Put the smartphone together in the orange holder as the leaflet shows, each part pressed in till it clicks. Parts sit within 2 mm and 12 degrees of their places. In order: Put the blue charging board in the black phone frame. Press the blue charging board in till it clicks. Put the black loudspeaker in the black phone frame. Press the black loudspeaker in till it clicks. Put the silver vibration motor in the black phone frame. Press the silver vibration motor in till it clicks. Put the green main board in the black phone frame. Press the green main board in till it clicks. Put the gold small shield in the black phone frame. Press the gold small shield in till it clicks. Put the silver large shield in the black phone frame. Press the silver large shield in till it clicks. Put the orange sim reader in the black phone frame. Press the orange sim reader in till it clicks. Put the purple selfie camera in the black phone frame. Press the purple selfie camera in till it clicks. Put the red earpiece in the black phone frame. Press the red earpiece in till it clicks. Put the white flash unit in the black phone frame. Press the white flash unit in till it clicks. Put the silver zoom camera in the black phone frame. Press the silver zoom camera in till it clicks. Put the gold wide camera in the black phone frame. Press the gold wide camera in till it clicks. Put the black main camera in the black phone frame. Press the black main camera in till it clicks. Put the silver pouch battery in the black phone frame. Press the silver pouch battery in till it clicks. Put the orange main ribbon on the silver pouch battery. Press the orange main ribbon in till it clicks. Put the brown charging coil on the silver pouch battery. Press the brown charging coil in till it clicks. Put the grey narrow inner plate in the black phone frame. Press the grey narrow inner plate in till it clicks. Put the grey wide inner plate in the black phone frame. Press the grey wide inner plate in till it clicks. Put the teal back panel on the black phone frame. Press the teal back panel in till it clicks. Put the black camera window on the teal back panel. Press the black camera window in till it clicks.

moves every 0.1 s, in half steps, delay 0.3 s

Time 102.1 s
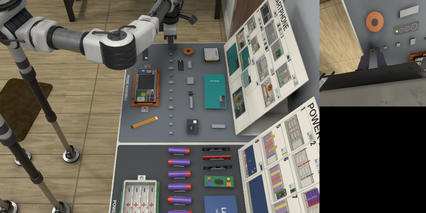C552 R504731504500600500498500400020e469658422

R500500500
hold
hold
hold
R499488497500500500497
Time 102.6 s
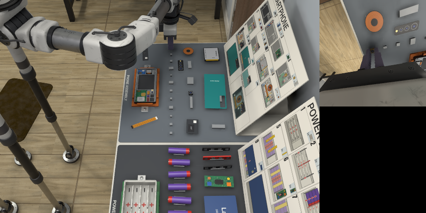C552 R504731504500600500497500400011e469658422

R497476491
R489476465
R481488433e468486439
R475496410e456486424
R471498401e446488418
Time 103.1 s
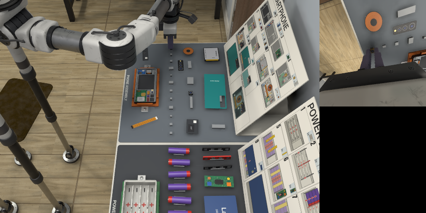C552 R504729503500600500497500400011e468657421

R471500398e438494415
R469500397e433496419
R468500398499498502500e432494428
R471500398e427496432
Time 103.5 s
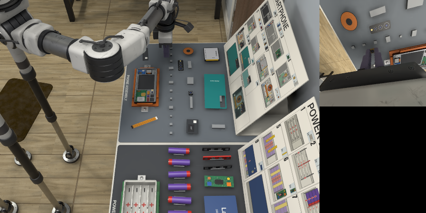C552 R500727486501600500497500400011e459655406

R471500398e422496436
R472500399e419494441
R475500410e428494453
R478502427e437496462
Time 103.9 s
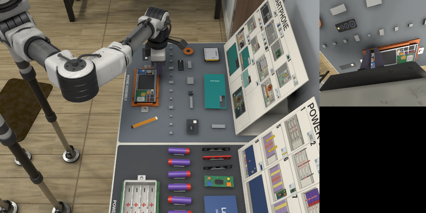C552 R493727462500600500498500400011e440654386

R485506450e459496478
R492508471e477502488
R498506489e490504493
R499502497
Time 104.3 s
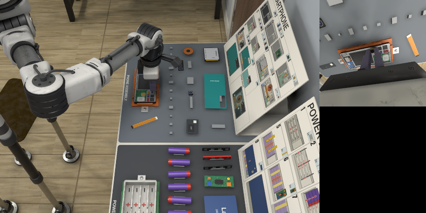C552 R488727445500600500498500400011e429653378

hold
hold
hold
R499504502
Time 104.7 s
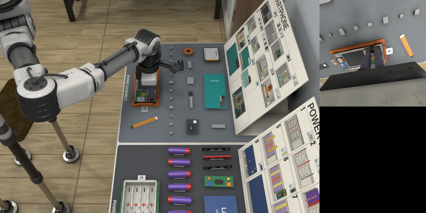C552 R487728442500600500498500400011e426653377

R499508502500502500500
R499508502
R500506500
R500504500
R500502500500500500503
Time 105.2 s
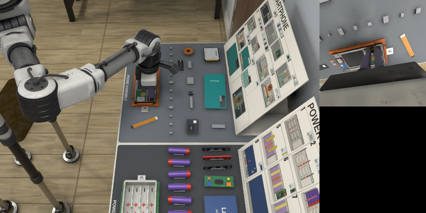C552 R487729442500600500497500400011e426654377

R500502500
hold
hold
hold
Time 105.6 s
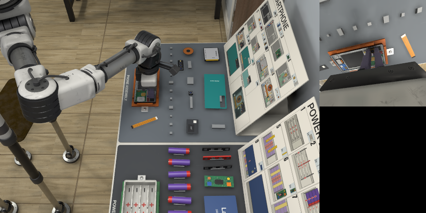C552 R487730442500600500497500400011e426654377

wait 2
R500496500
R499492502
R500494512
R500498519
R501504517
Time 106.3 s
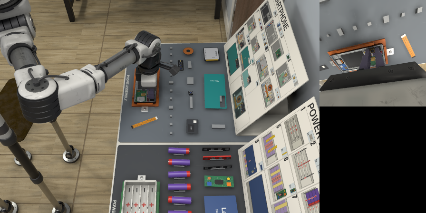C552 R487730442500600500497500400014e426654377

R500506507
R500510500
R500512500
R500516500
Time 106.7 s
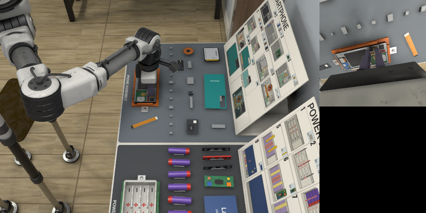C552 R487729445500600500497500400014e428654378

R500520500
hold
hold
R500502500e497496498
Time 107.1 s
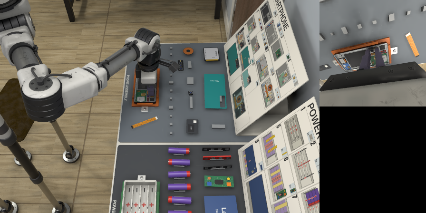C552 R487730445501600500497500400014e428655378

R501488498502500501509e496488500
R507480500502508501500e501486503
R514482500502518501500
R528490501500534500500
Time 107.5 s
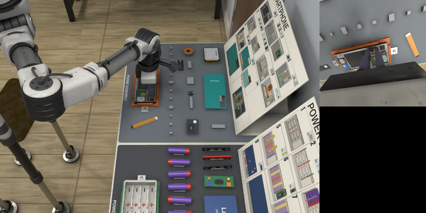C552 R487730445500600499497499400014e428654378

R540498500500548500500
R549500501500560500500
R552500500500564500500e534496522
R554500501498566499500
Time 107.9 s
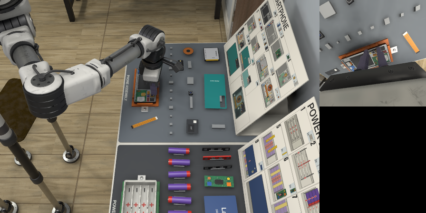C552 R491727445500600500479500402023e430653379

R554500501499566497500
R554500501499566497500
R555500500500566500500e531502522
R554500501500566500500e533500526
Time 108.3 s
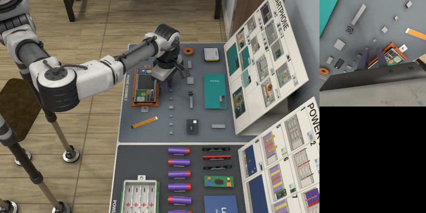C552 R502727445500600500437500422023e437653383

R554502501498564499500e532498528
R547502502498558499500e527498525
R540500500499548497500
R526504500501532498500
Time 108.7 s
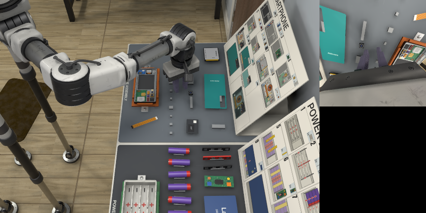C552 R513727445499600500408500461023e443653388

R514510500500518500500
hold
hold
hold
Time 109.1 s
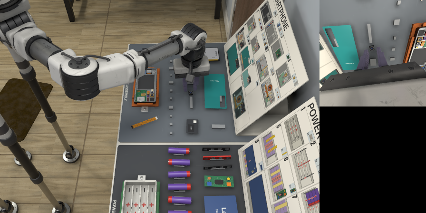C552 R521728446500600500400500491023e448654393

hold
hold
R500510500
R500518500501498498500
R502522501
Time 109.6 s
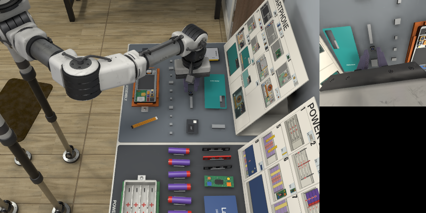C552 R521728445500600500400500492023e449655393

R500516500
R500510500
R500506500
hold
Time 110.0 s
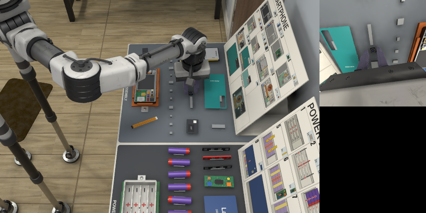C552 R521732446500600500400501491023e449656393

hold
R500500500500500500488
hold
hold
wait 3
